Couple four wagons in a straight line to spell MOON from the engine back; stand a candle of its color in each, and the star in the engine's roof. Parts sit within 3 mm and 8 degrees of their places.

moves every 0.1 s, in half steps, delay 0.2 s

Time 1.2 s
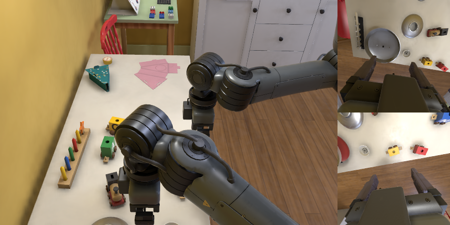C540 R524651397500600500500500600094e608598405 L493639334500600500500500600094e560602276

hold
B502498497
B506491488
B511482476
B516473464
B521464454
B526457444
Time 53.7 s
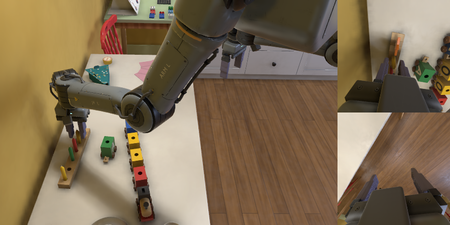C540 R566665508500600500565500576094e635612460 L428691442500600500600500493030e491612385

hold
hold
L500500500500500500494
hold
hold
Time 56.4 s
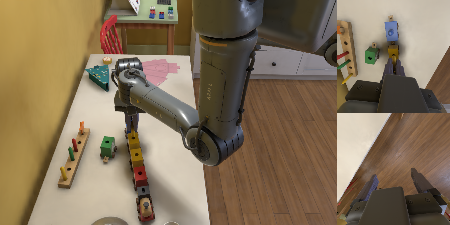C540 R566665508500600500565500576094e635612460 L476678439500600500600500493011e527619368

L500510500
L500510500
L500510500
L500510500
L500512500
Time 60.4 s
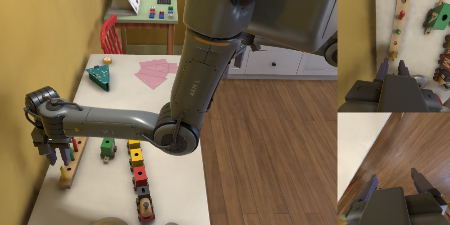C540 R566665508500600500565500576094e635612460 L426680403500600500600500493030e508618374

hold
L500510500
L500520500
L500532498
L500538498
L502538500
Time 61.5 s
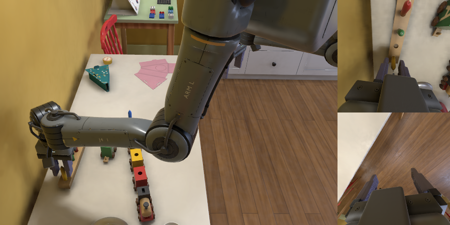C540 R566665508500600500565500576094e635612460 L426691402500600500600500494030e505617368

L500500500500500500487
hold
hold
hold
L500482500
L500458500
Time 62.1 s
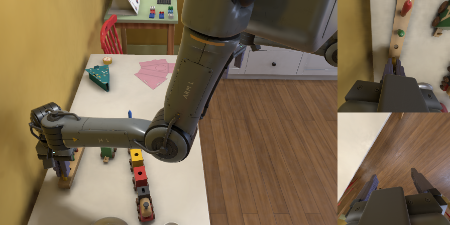C540 R566665508500600500565500576094e635612460 L426692403500600500600500494011e504617368

L500436500
L504426501
L519440505
L540466513
L573486523
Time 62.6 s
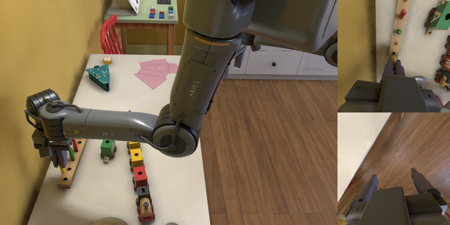C540 R566665508500600500565500576094e635612460 L426677403500600500600500494011e510618375

L600498534
L615502538
L619502539
L619500539
L615502538
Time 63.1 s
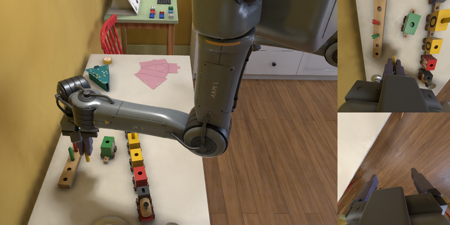C540 R566665508500600500565500576094e635612460 L447675410500600500600500494011e527619373

L602504534
L583506527
L550512517
L523518510
L508514503
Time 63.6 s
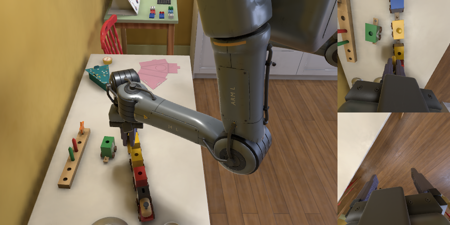C540 R566665508500600500565500576094e635612460 L477675419500600500600500494011e541616359

hold
hold
hold
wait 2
L498502500
L498504500
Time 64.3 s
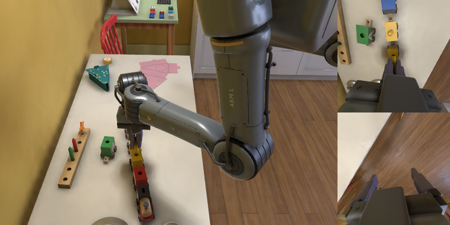C540 R566665508500600500565500576094e635612460 L480678420500600500600500494011e540616357

L498506500
L500508500
L500510500
L500512500
L500512500
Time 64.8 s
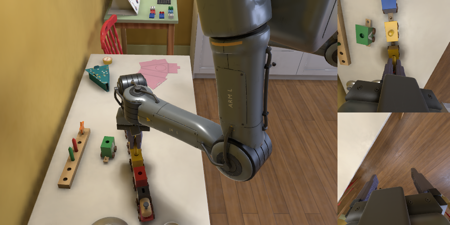C540 R566665508500600500565500576094e635612460 L479679420500600500600500494011e539616356

L502512500
L500512500
L500512500
L500514500
hold
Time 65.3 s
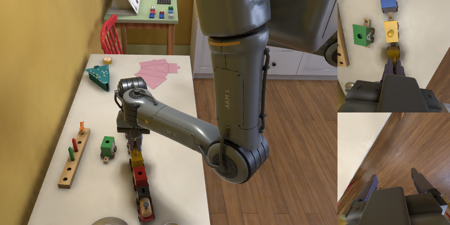C540 R566665508500600500565500576094e635612460 L479682420500600500600500494011e537616355

L500506500
hold
hold
L500504500500500500510
L500500500500500500515
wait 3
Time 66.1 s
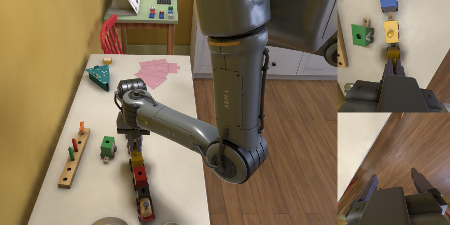C540 R566665508500600500565500576094e635612460 L479683420500600500600500494011e537617355

hold
hold
L502480500
L500458500
L500438502
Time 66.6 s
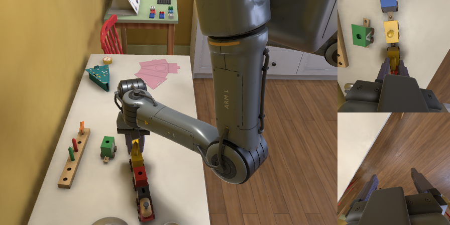C540 R566665508500600500565500576094e635612460 L479682420500600500600500494026e537617354

L498428502
L483444505
L460470509500500500504
L428488516
L405496522
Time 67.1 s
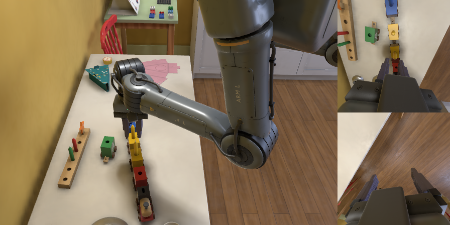C540 R566665508500600500565500576094e635612460 L477667421500600500600500494026e544616363

L390500525
L384502526500500502500
L384512526
L388528527
L402548524
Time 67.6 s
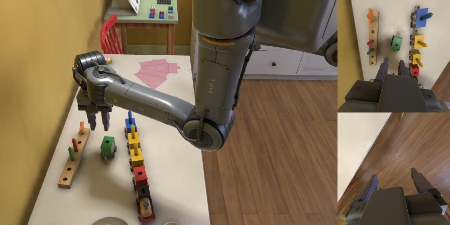C540 R566665508500600500565500576094e635612460 L446668428500600500600500493030e520618380

L422560517
L452550510
L477530504
L494514501
L500506500
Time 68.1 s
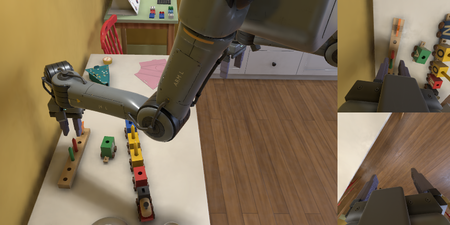C540 R566665508500600500565500576094e635612460 L428679432500600500600500494030e500615381

hold
hold
L500508500
L500520500
L500532498
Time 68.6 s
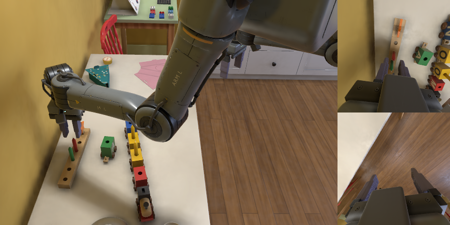C540 R566665508500600500565500576094e635612460 L428681433500600500600500493030e499615381

L500538500
L500538500
L500534500500500500481
L502524500
L500512500
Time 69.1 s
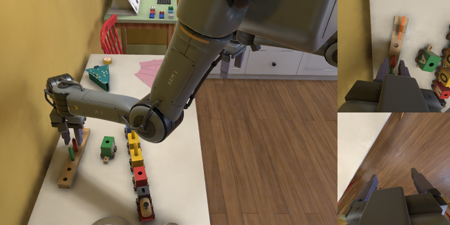C540 R566665508500600500565500576094e635612460 L428689432500600500600500494030e497614380

L500504500
hold
L500500500500500500486
hold
hold
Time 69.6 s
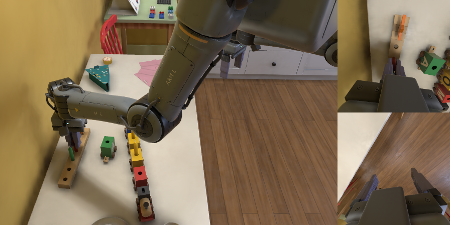C540 R566665508500600500565500576094e635612460 L428692432500600500600500493011e495614379

hold
L500482498
L500460500
L500436500
L504424499
L516440491
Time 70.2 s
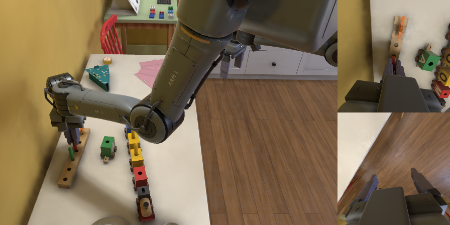C540 R566665508500600500565500576094e635612460 L428684432500600500600500493011e498615380

L536466482
L563488466
L583498454
L594502447
L599500444
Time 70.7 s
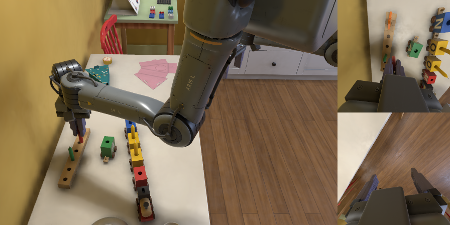C540 R566665508500600500565500576094e635612460 L440674425499600500600501493011e514618377

L599500442
L601502443
L601502445
L596502448
L583502454
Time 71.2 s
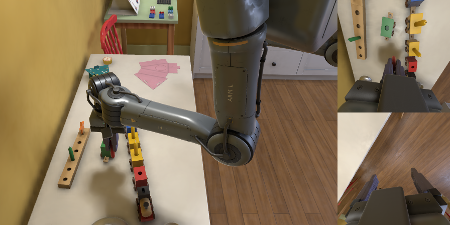C540 R566665508500600500565500576094e635612460 L468675410499600500600501494011e542616363

L565506463
L541514477
L520518489
L507512497
hold
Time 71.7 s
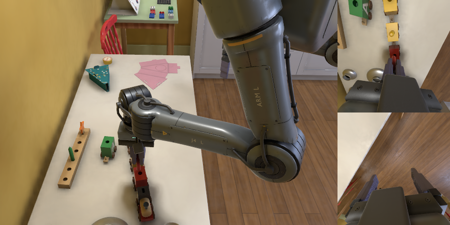C540 R566665508500600500565500576094e635612460 L483677401500600500600500494011e553611350

hold
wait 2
L500504500
L500506500
L500508500
L500510500
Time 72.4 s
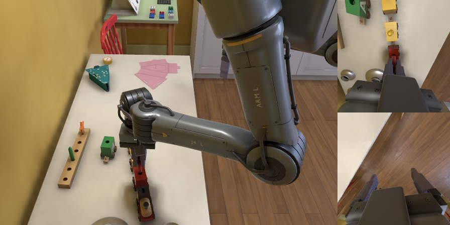C540 R566665508500600500565500576094e635612460 L484678401500600500600500493011e553611349

L498510500
L498510498
L500512500
L502512500
L500512500
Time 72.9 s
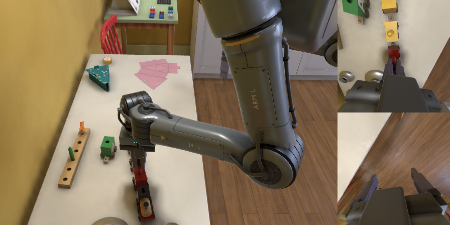C540 R566665508500600500565500576094e635612460 L483681401500600500600500493011e551611347

L500514498
L500514498
hold
hold
L500502500500500500510
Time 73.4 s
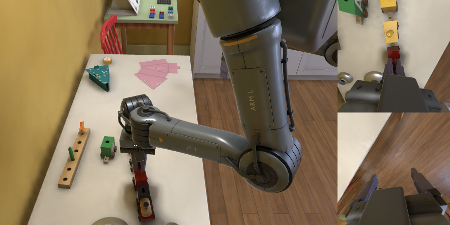C540 R566665508500600500565500576094e635612460 L484683401500600500600500493011e549611345

L500500500500500500515
hold
hold
hold
hold
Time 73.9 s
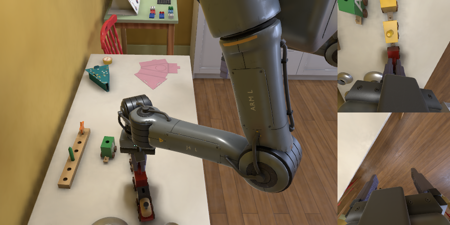C540 R566665508500600500565500576094e635612460 L484683401500600500600500493022e549611345

hold
L500480500
L500458500
L500442500
L498436502
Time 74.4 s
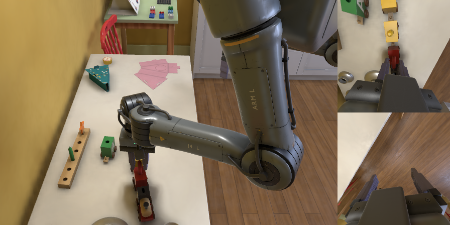C540 R566665508500600500565500576094e635612460 L483680401500600500600500493026e551611347

L485452516
L466478533498500500504
L439492556
L420498577500500500500
L407500591
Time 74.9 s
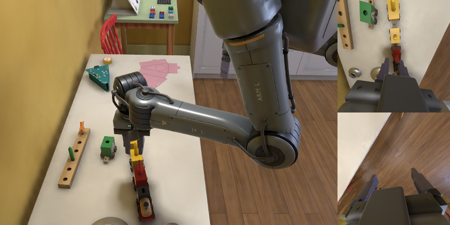C540 R566665508500600500565500576094e635612460 L476668408500600500600500493029e551614363

L402500595
L402498597
L402500595
L402514595
L405530591
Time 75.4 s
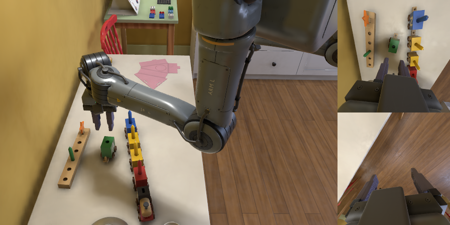C540 R566665508500600500565500576094e635612460 L450669434500600499600500493030e519618380

L417548581
L436560564
L461550538
L481530517
L497516508
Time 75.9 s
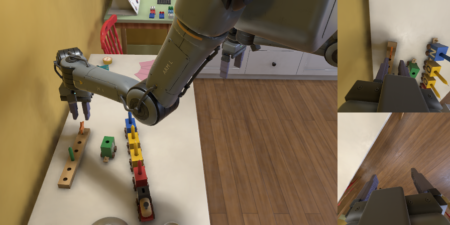C540 R566665508500600500565500576094e635612460 L430680453500600499600500494030e492610392

hold
hold
hold
hold
L500510500
L500520500
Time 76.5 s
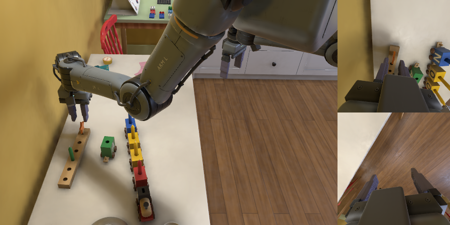C540 R566665508500600500565500576094e635612460 L429682454500600500600500493030e490609392

L500530500
L498538500
L498540500
L500534500500500500479
L502524500
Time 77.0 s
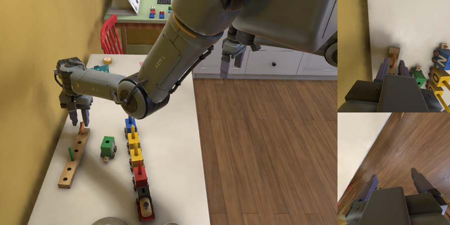C540 R566665508500600500565500576094e635612460 L429688454500600500600500493030e488608392

L502512500
L500504500
hold
hold
L500500500500500500492
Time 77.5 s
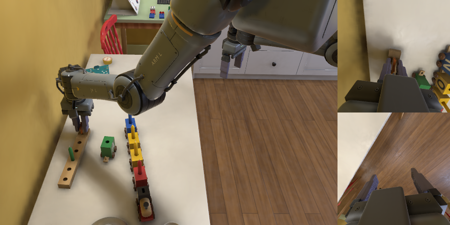C540 R566665508500600500565500576094e635612460 L429694454500600500600500493008e487607394

hold
hold
hold
Le490498496
Le481492493
Le473488493
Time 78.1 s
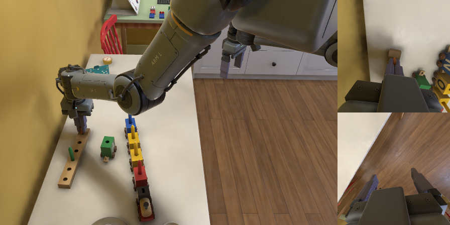C540 R566665508500600500565500576094e635612460 L429694454500600500600500494006e486607393

Le470484497
Le468480498
Le467478500
Le469478503
Le469476505
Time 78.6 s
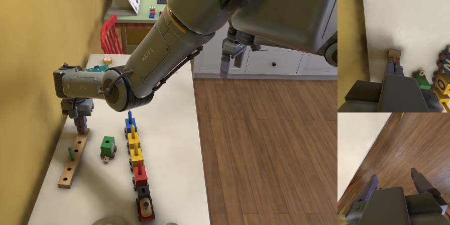C540 R566665508500600500565500576094e635612460 L429694454500600500600500493006e478602392

Le468474507
Le472474507
Le474474510
Le476474512
Le480476513
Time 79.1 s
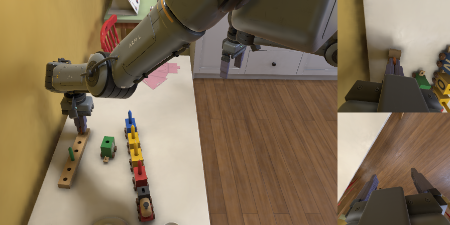C540 R566665508500600500565500576094e635612460 L429694454500600500600500494006e470596394

L502500502e481476513
Le483476513
Le485476514
Le487476514
Le489478514
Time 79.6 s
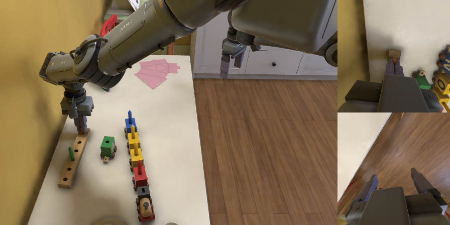C540 R566665508500600500565500576094e635613460 L429694454500600500600500494006e465589398

L500500500e490480512
Le490480510
Le492480511
Le492480511
Le494482509
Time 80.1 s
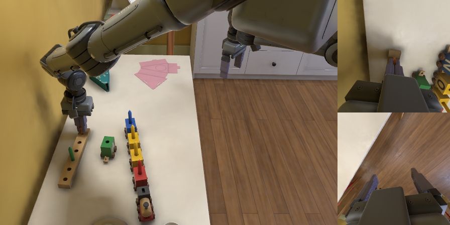C540 R566665508500600500565500576094e635613460 L429694454500600500600500494006e462584402

Le492482509
L502488500
L500468500
L498444500e464466461
L498422500
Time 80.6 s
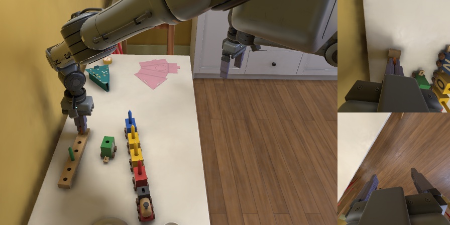C540 R566665508500600500565500576094e635613460 L429692454500600500600500494006e458579401

L508412489500500500500
L521416475500498500500
L541440452500494500500
L561468429500492498500
L574490411500490498500
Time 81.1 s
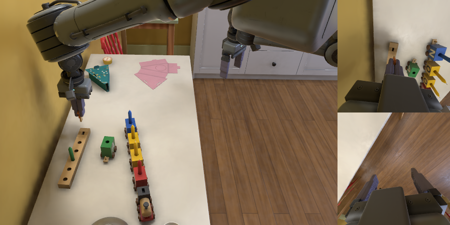C540 R566665508500600500565500576094e635612460 L432671451499600500600501495006e447570383

L580500404498490498500e497498402
L580502404498490498500e502494409
L580500404500490500500
L582502403500490500500
L582502403500490498500
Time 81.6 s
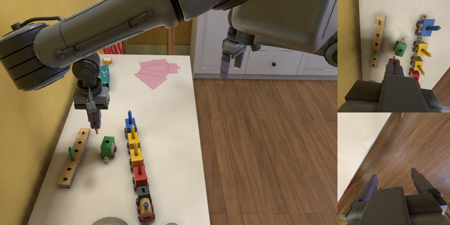C540 R566665508500600500565500576094e635612460 L450669429500600500600500503006e446570361

L582500405500488498500
L580500404500488500500
L577502408500490500500e522480431
L574506411500492498500e523476437
L559522429500492498500
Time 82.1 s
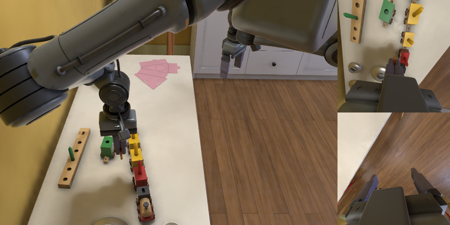C540 R566665508500600500565500576094e635612460 L473669402499600500599501514006e451568338

L541544450500494500500
L523548472
L510534490
L500518498
hold
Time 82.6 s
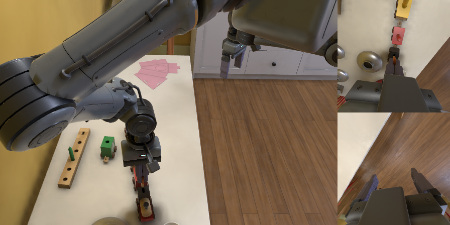C540 R566665508500600500565500576094e635612460 L487677384500600500598500520006e457567326

hold
hold
L500502500
L502504500
L502508500
L500510500
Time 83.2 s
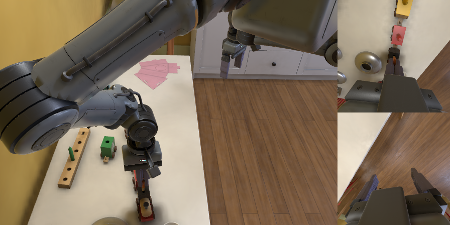C540 R566665508500600500565500576094e635612460 L487679384500600500598500520006e457567327

L500510500
L500512500
L500512500
L500510500
L500510500
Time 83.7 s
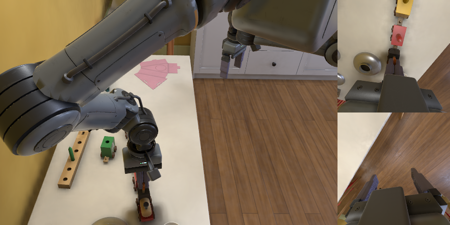C540 R566665508500600500565500576094e635612460 L487682384500600500598500520006e458569327

L500510500
hold
hold
L500500500500500500520
hold
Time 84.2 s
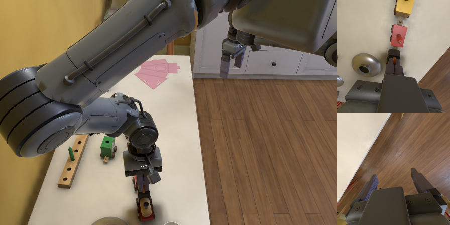C540 R566665508500600500565500576094e635612460 L487684384500600500598500520006e458570328

hold
hold
hold
hold
hold
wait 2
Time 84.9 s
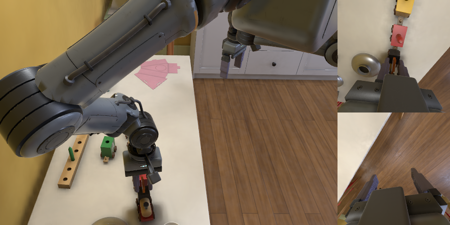C540 R566665508500600500565500576094e635612460 L487684384500600500598500520026e458570328

hold
L500480500
L500456500
L498434500
L500418502500498500500
L494420513498486500500
L489436529498472500534
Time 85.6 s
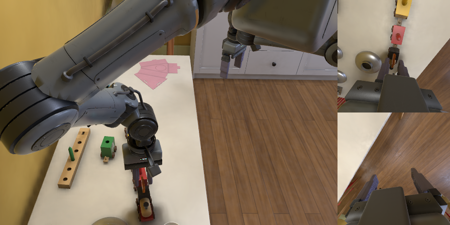C540 R566665508500600500565500576094e635612460 L487675385500600500598500520026e457566326

L481462551500452500500e477508541
L474486567500434500500e476522559
L471498576500426500500e478532567
L470500578500424500500e482532568
L474500570500430500500e487526561
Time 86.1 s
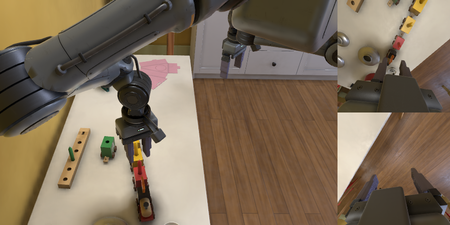C540 R566665508500600500565500576094e635612460 L483661395500600500585500552044e453564332

L478500555500444500500
L486502534500464500500
L493502515500482500500
L497500506
hold
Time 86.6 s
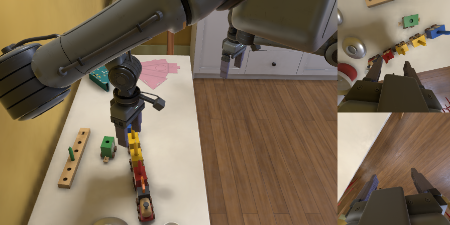C540 R566665508500600500565500576094e635612460 L477661412500600500543500590060e450571347

L500500500500500500500
hold
hold
hold
hold
